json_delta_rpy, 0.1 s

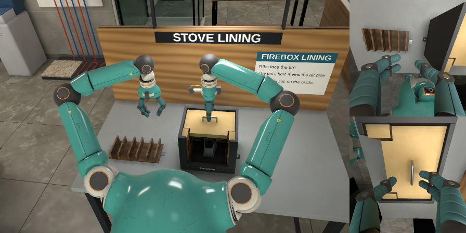R 450 -97 260, -1 -1 -100, 100 6 -2, 47, tips 0 -32 145, 12 32 146, -12 31 147. L 420 137 271, 0 -1 -100, 0 -100 1, 29, tips 0 23 145, 12 -23 147, -12 -22 146. Base. Camera -442 -158 1038, 73 17 -66, 17 -98 -7

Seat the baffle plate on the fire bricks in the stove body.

{"right": {"position": {"x": -8.9, "y": 2.1, "z": 15.5}, "grip": 0.48}}
